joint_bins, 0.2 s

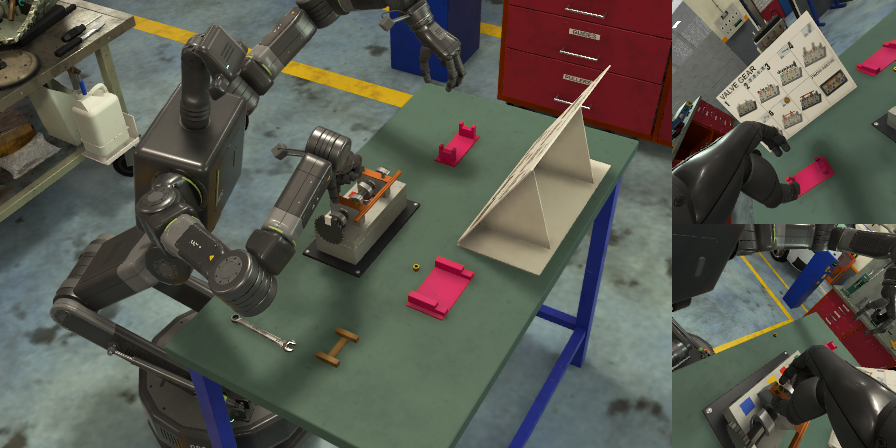R joints 114 43 -71 111 121 -77 -20, 399 -66 991, 0 -1 -100, -7 100 -1, 9, tips 15 30 124, 16 64 126, 6 44 74, -10 40 66, -22 40 59. L joints 141 55 -102 87 104 -75 12, 569 283 1062, 0 0 -100, -93 37 0, 46, tips 14 -16 125, 24 -76 125, 6 -77 125, -10 -40 66, -21 -39 59. Torso joints 151. Camera 797 -1372 2119, -22 71 -67, 97 23 -7

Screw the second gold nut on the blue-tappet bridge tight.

118 113 136 106 147 101 75 23 128 128 128 128 128 128 128 128 128 128 128 128 128 127 129 128 128 128 128 128 128 128 123 128 128 128 128 128 128 128 128 128 128 128 128 128 128 128 128
